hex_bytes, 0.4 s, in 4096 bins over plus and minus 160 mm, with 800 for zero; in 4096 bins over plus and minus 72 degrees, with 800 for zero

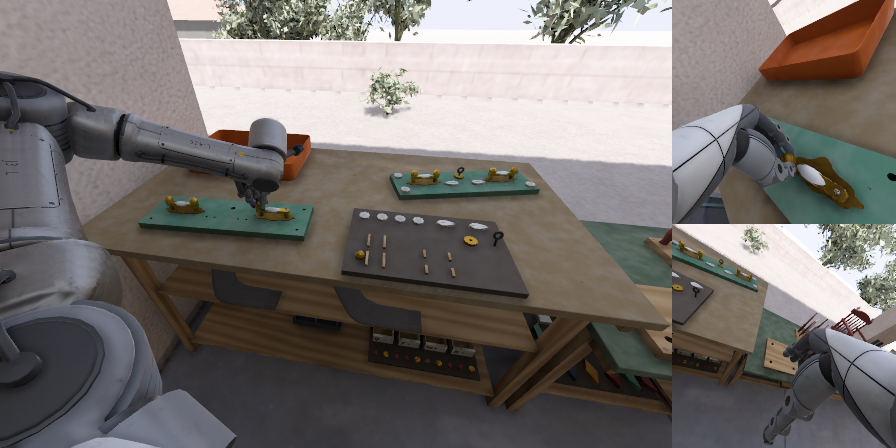R 613 228 82, 0 100 0, 49 0 87, 104, tips 9 -10 133, 25 112 135, 7 113 135, -11 113 131. L -214 417 611, -1 100 -1, 77 0 -64, 12, tips 16 -36 134, 25 -64 135, 6 -64 135, -11 -44 63. Base. Head 29 39. Camera 482, 0 63 78, 100 0 0

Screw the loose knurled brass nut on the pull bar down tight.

8017FC7FE8008008000008008008008008008008008008008008008008018017FF7FB802C82FFF7FA8118048008008008008008007FF7F27DB800800800800800
